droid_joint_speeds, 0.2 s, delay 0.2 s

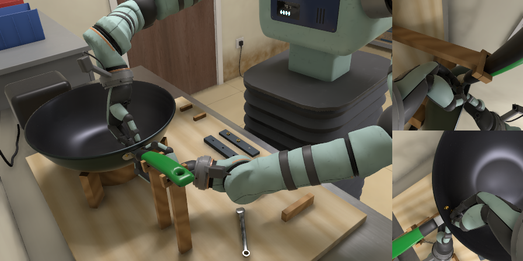R joints 72 36 -56 75 107 -82 154, 580 -17 1017, 3 89 -46, 24 -46 -86, 0, tips 10 38 102, 18 44 104, 3 48 104. L joints 54 34 -72 74 -113 -32 -13, 580 -4 1008, 23 -73 64, -67 36 65, 0, tips 15 -30 90, 16 -46 91, 5 -36 59. Torso joints 300. Base. Camera 831 485 1397, -52 -65 -56, -75 66 -7

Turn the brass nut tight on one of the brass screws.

[0.00, 0.00, 0.00, 0.00, 0.00, 0.00, 0.00, 1.00, 0.000, 0.000, 0.000, 0.000, 0.000, 0.000, 0.000, 0.000, 0.000, -0.03, -0.03, 0.04, -0.01, 0.01, -0.01, -0.10, 1.00, 0.000, 0.000, 0.000, 0.000, 0.000, 0.000, 0.000, 0.000, -0.008, 0.000, 0.000, 0.000, 0.00]
